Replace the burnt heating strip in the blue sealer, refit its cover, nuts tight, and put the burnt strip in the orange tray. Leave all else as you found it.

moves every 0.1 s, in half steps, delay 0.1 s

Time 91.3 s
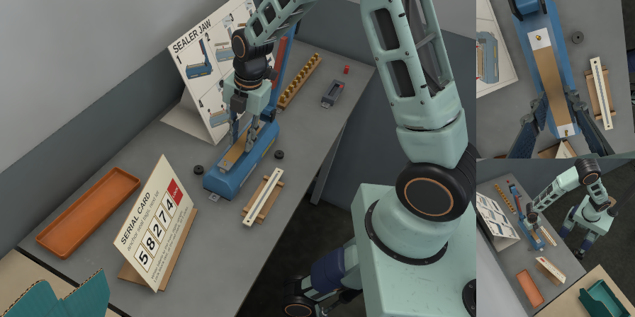C546 R517687441500600500587500451031e549550393

hold
hold
hold
hold
R500488500
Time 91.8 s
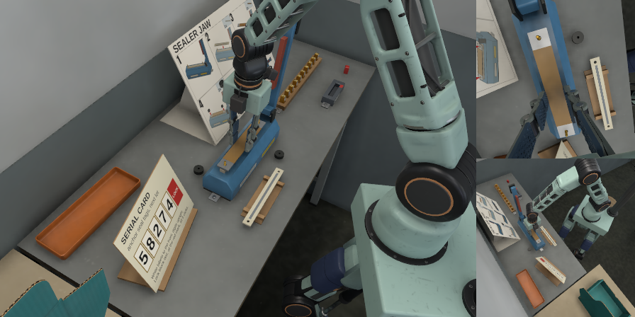C546 R517687441500600500587500451031e549550393

R500476500
R500466500
R502460501
R519454504
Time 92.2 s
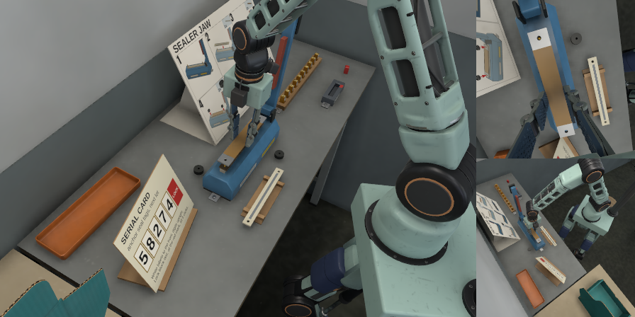C546 R517681441500600500587500451031e551548391

R543454506
R573482510
R596512514
R606524517
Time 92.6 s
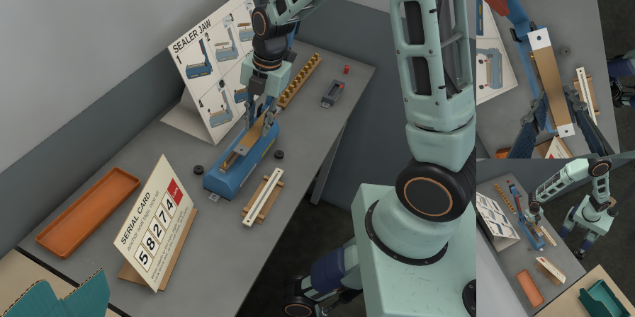C546 R529675443500600501587500451031e559543388

R602522520
R600518530498500499500
R595512543
R590512557e530512543
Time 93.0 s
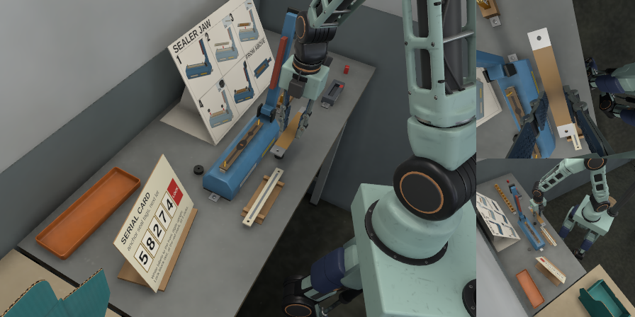C546 R552679449499600500587500451031e566542393

R583522557e527520553
R555554541
R528586523
R509594508
